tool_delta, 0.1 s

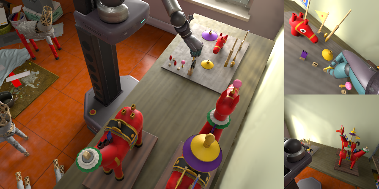R 297 938 941, 5 100 -4, 82 -6 -57, 0, tips 15 38 125, 16 52 126, 6 44 68, -10 40 61, -21 39 55. Base. Camera 1672, 0 81 58, 100 0 0

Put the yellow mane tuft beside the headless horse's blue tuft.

R500500500t501511497i501491497m500500498r500500499l500500499 B500500500
